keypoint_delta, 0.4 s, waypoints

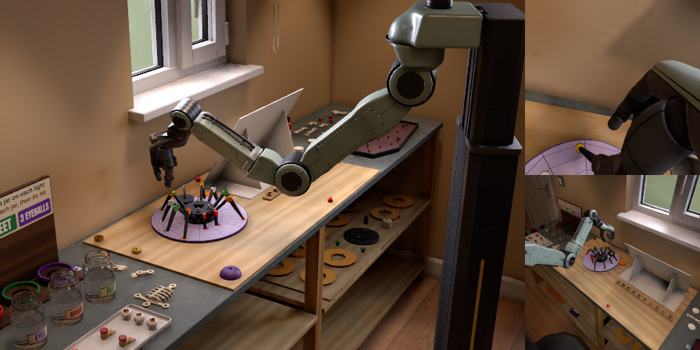R -290 843 2068, 0 100 0, -55 0 84, 21, tips 20 28 148, 20 84 150, 8 52 89, -13 48 80. Base. Camera 979, 0 37 93, 100 -1 0

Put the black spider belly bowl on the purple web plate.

R553509539494500503511500495t499504500i500493500m500500500r500500500 B500500500
